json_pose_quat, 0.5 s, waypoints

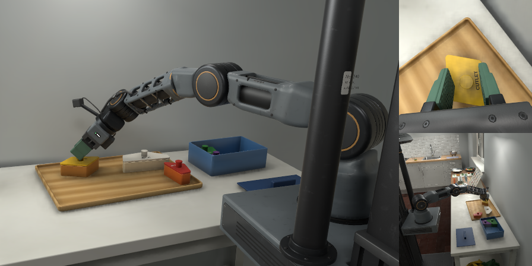R 681 390 74, 26 63 -73, 92 -39 0, 39. Base. Camera -546 606 493, 87 -42 -28, -42 -91 7
{"arm": {"position": [0.681, 0.390, 0.074], "rotation": [0.202, -0.775, -0.516, -0.303], "gripper": 0.039}, "base": [0.000, 0.000, 0.000]}

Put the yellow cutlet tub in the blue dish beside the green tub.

{"arm": {"position": [0.681, 0.390, 0.070], "rotation": [0.205, -0.772, -0.521, -0.300], "gripper": 0.029}}
